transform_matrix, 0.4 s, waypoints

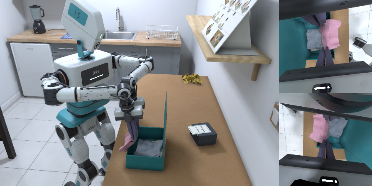R 565 -121 960, 11 12 -99, 81 57 16, 4. L 504 -34 942, 16 7 -99, -81 -57 -17, 4. Base. Camera 1168 -776 1673, -58 67 -47, 75 66 0
right matrix: -0.581 0.806 0.111 0.565 0.813 0.569 0.124 -0.121 0.037 0.163 -0.986 0.960; gripper: 0.004
left matrix: 0.572 -0.805 0.156 0.504 -0.820 -0.568 0.072 -0.034 0.031 -0.169 -0.985 0.942; gripper: 0.004
base: 0.000 0.000 0.000

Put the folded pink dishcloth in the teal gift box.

right matrix: -0.623 0.742 0.247 0.616 0.782 0.581 0.225 -0.086 0.024 0.333 -0.943 0.900; gripper: 0.000
left matrix: 0.607 -0.742 0.284 0.551 -0.794 -0.581 0.181 -0.001 0.031 -0.336 -0.941 0.887; gripper: 0.001
